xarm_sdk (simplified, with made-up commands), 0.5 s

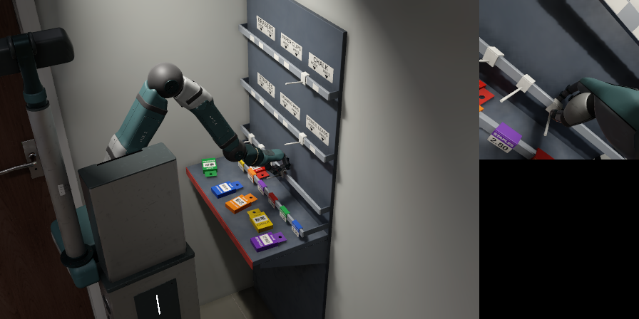R 36 -557 114, 0 -31 -95, -10 -95 31, 4, tips 19 46 122, 21 86 126, 6 43 74. Base. Camera -1301 351 1287, 72 -40 -57, -51 -86 -3
arm.set_servo_cartesian([36.0, -557.2, 113.9, 162.2, -1.9, -5.5])
arm.set_gripper_position(34)
arm.move_thumb(18.9, 45.7, 122.2)
arm.move_index(20.9, 85.6, 125.7)
arm.move_middle(6.2, 43.5, 74.3)
base.move(0.0, 0.0, 0.0)

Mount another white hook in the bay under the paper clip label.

arm.set_servo_cartesian([35.8, -557.3, 112.3, 162.3, -1.8, -5.5])
arm.set_gripper_position(0)
arm.move_thumb(22.2, 60.6, 114.7)
arm.move_index(20.9, 73.8, 125.8)
arm.move_middle(6.2, 43.5, 74.2)
